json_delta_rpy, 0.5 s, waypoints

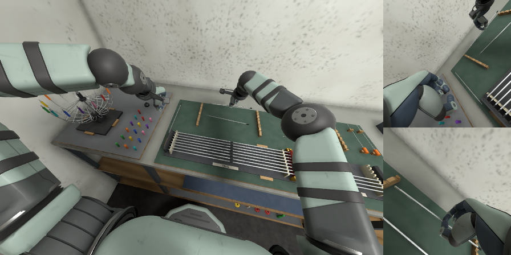R 687 -80 73, -10 12 -99, 99 -12 -11, 0, tips 14 33 90, 16 44 92, 5 36 59, -8 34 53. L 474 211 203, 0 0 -100, -100 0 0, 2, tips 14 -29 91, 15 -51 92, 5 -37 62, -8 -34 55. Base. Head 12 52. Camera 129 18 556, 60 13 -79, 21 -98 0

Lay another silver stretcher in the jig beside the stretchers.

{"right": {"position": {"x": -50.2, "y": -90.6, "z": 10.1}, "rotation": {"roll": 0.2, "pitch": 1.1, "yaw": -0.2}, "thumb": {"thumb_x": 0.1, "thumb_y": 2.0, "thumb_z": -0.8}, "index": {"index_x": -0.1, "index_y": -2.2, "index_z": -1.1}, "middle": {"middle_x": -0.2, "middle_y": -0.1, "middle_z": 0.3}, "ring": {"ring_x": 0.0, "ring_y": 0.0, "ring_z": -0.1}}, "left": {"position": {"x": -0.2, "y": -1.6, "z": 0.5}, "rotation": {"roll": 0.1, "pitch": 0.0, "yaw": 0.0}, "thumb": {"thumb_x": 0.0, "thumb_y": -0.1, "thumb_z": 0.0}, "index": {"index_x": -0.1, "index_y": 0.0, "index_z": -0.1}, "middle": {"middle_x": 0.0, "middle_y": -0.1, "middle_z": 0.2}, "ring": {"ring_x": 0.0, "ring_y": 0.0, "ring_z": 0.1}}, "base": {"forward": 0.0, "left": -0.1, "turn_left": 0.0}}
